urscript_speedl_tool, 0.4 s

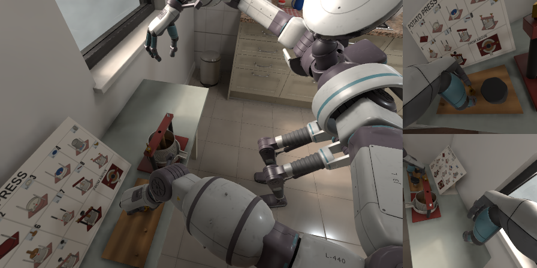R -143 390 750, 0 100 -1, -87 0 -50, 41, tips 21 27 153, 30 89 154, 6 89 154. L -187 672 217, 0 100 0, 99 0 14, 18, tips 21 -31 153, 23 -85 154, 9 -54 86. Base. Camera 715, 2 77 64, 100 -2 0

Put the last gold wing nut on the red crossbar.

speedl(in_tool([0.000, 0.000, 0.000, 0.00, 0.00, 0.00]), a=5) # right
rq_move(165) # right
set_thumb([0.000, 0.000, 0.000]) # right
set_index([0.000, 0.000, 0.000]) # right
set_middle([0.000, 0.000, 0.000]) # right
speedl(in_tool([0.002, -0.001, -0.160, 0.00, 0.00, 0.00]), a=5) # left
rq_move(247) # left
set_thumb([0.000, 0.000, 0.000]) # left
set_index([0.000, 0.000, 0.000]) # left
set_middle([0.000, 0.000, -0.011]) # left
set_base([0.000, 0.000, 0.000])
